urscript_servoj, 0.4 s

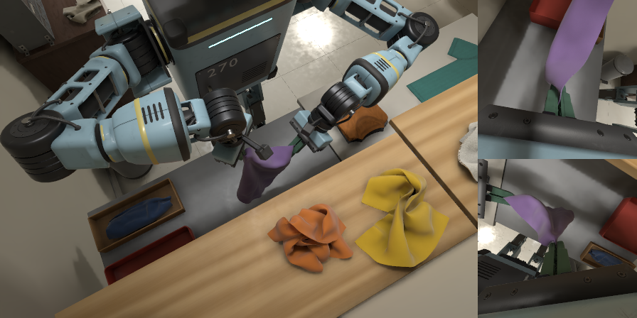R joints 131 41 -103 124 113 -79 40, 344 -133 379, 0 9 -100, 63 -78 -7, 2. L joints 81 40 -81 123 79 -56 -7, 363 13 250, 4 -64 -77, -100 -6 0, 2. Torso joints 501. Base. Camera 610 -234 1045, -35 13 -93, 47 88 -6
servoj([2.2792, 0.7166, -1.7946, 2.1608, 1.9672, -1.3723, 0.7008]) # right
rq_move(249) # right
servoj([1.4175, 0.6995, -1.4065, 2.1438, 1.3812, -0.9715, -0.1244]) # left
rq_move(250) # left
set_torso([0.501])
set_base([0.000, 0.000, 0.0000])

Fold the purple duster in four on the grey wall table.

servoj([2.2258, 0.7503, -1.7795, 2.1803, 1.9215, -1.3617, 0.4998]) # right
rq_move(248) # right
servoj([1.5002, 0.6979, -1.4034, 2.1531, 1.4547, -1.1049, -0.1205]) # left
rq_move(248) # left
